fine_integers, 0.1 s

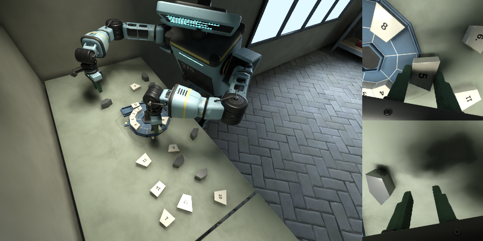R 572 -345 74, 0 0 -100, -4 -100 0, 33. L 537 106 91, 0 -1 -100, 57 82 -1, 37. Base. Camera 859 489 768, -51 -37 -78, -66 75 8
57215,-34499,7412,-31389,582,-38,3307,53654,10557,9050,9293,29994,-179,3682,0,0,0

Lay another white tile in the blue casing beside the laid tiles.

57208,-34499,7487,-31380,581,-52,3307,55593,5453,8150,13963,28049,-172,19,5,4,1
